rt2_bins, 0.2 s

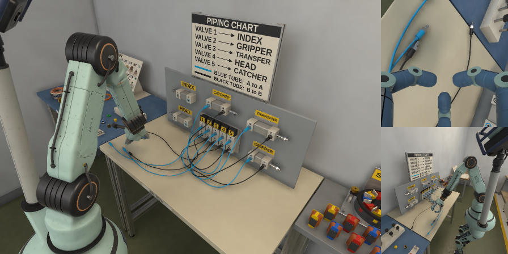R 383 293 115, 33 57 -75, 92 1 40, 25, tips 0 -20 133, 18 10 133, -18 10 132. Base. Camera -125 -561 799, 61 58 -55, 69 -72 0

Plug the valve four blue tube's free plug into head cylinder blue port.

0 109 148 109 121 139 151 210 128 128 128 128 128 128 128 128 128 128 128 128
